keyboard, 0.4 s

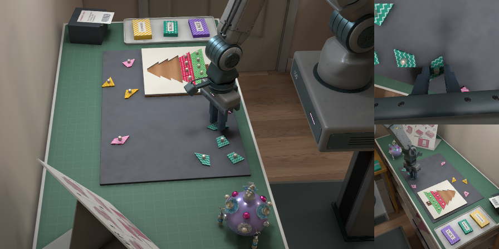R 106 897 1007, 0 100 0, -55 0 84, 25. Camera 924, 2 67 74, 100 -3 0

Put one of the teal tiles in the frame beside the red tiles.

> x19
